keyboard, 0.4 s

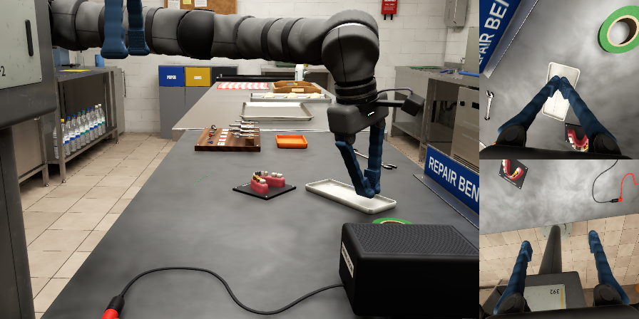R -162 11 669, 0 100 0, -1 0 -100, 124. L 222 242 735, 22 97 13, -78 26 -58, 0. Camera 273, 0 25 97, 100 -1 0

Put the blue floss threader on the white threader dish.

L> f6 z15
